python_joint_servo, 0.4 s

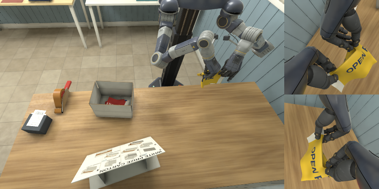R joints 9 67 -41 92 61 -104 12, 465 14 1126, -17 0 -98, 63 77 -11, 0, tips 16 38 125, 21 52 126, 4 50 127, -13 47 122, -28 49 109. L joints 37 80 -60 104 72 -97 35, 462 104 1124, -17 0 -98, -89 42 16, 1, tips 15 -35 125, 21 -51 126, 5 -51 126, -13 -47 122, -28 -90 109. Torso joints 631. Base. Camera 1013 -423 1745, -54 5 -84, 4 100 3
right.servo_j([0.164, 1.170, -0.708, 1.606, 1.057, -1.815, 0.208])
right.gripper.move(0.000)
right.move_thumb(0.016, 0.038, 0.125)
right.move_index(0.021, 0.052, 0.126)
right.move_middle(0.004, 0.050, 0.127)
right.move_ring(-0.013, 0.047, 0.122)
right.move_little(-0.028, 0.049, 0.109)
left.servo_j([0.644, 1.388, -1.039, 1.821, 1.258, -1.692, 0.614])
left.gripper.move(0.001)
left.move_thumb(0.015, -0.035, 0.125)
left.move_index(0.021, -0.051, 0.126)
left.move_middle(0.005, -0.051, 0.126)
left.move_ring(-0.013, -0.047, 0.122)
left.move_little(-0.028, -0.090, 0.109)
torso.move(0.631)
base.move(0.000, 0.000, 0.000)

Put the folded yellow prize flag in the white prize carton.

right.servo_j([0.165, 1.170, -0.708, 1.607, 1.057, -1.816, 0.208])
right.move_thumb(0.017, 0.056, 0.119)
right.move_index(0.020, 0.042, 0.122)
right.move_middle(0.004, 0.043, 0.123)
left.servo_j([0.644, 1.388, -1.038, 1.822, 1.259, -1.693, 0.614])
left.gripper.move(0.000)
left.move_thumb(0.016, -0.051, 0.119)
left.move_index(0.020, -0.041, 0.122)
left.move_middle(0.004, -0.047, 0.123)
base.move(0.011, -0.114, -0.012)
